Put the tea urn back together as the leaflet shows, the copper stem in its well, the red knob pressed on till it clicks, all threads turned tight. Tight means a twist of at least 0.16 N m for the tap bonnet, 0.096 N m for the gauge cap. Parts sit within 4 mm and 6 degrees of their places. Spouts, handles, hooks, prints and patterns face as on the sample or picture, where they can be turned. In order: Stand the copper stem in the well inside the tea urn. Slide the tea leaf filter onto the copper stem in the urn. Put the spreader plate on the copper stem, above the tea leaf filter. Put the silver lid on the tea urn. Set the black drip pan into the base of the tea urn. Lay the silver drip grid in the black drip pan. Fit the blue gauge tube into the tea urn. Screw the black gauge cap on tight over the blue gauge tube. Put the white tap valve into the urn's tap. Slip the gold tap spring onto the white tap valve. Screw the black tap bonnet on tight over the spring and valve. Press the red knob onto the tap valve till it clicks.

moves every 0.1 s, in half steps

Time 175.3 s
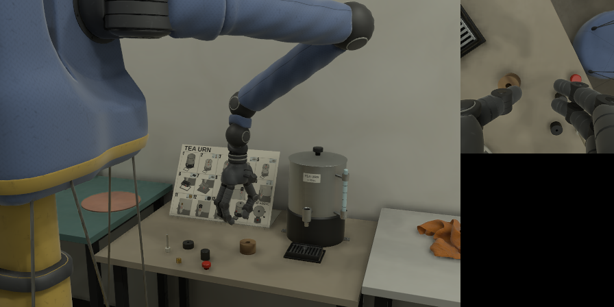C515 R503654641499600499419499441043t500466677i515533678m485532678e574504588

R411550496501486499500e459552555
R410554497503488500500e454550557
R414556502503488500500
R422556507501488499500
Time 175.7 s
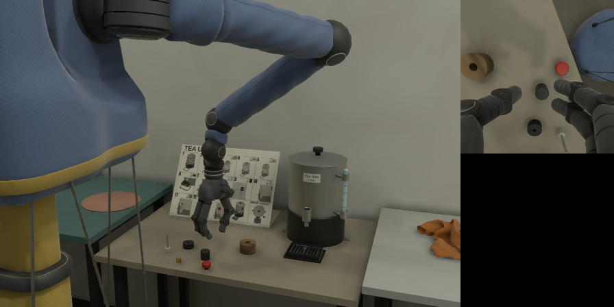C515 R484667642500600500425500434043t500466677i515533678m485532678e564515601

R442552514501490499500
R470546523501492499500
R489530521
R497510508501498501500
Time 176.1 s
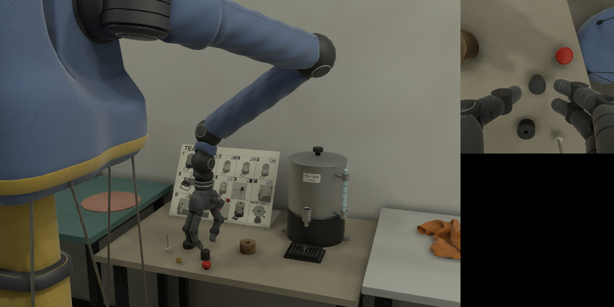C515 R478676646501600500428500430043t500466677i515533678m485532678e556524608

hold
R499496499
hold
hold
hold
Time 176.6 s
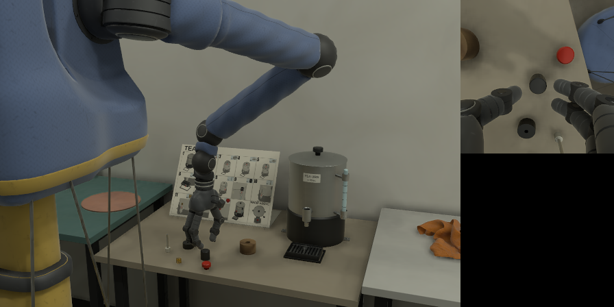C515 R478676646500600501429500430043t500466677i515533678m485532678e556524607

R500498500
hold
hold
R497498500
hold
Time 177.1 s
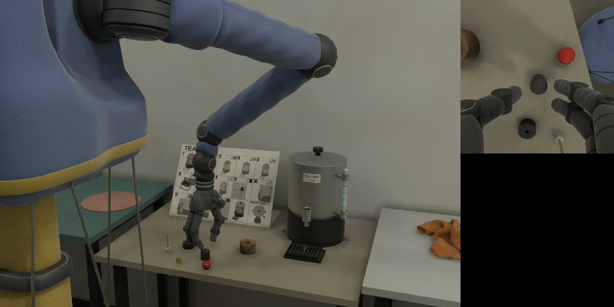C515 R479676646500600501429500430043t500466677i515533678m485532678e556524607

R497504500t500505500i500494500m500495500
R499522499
R499538499t500505500
R497538500t500505500i500494500m500495500
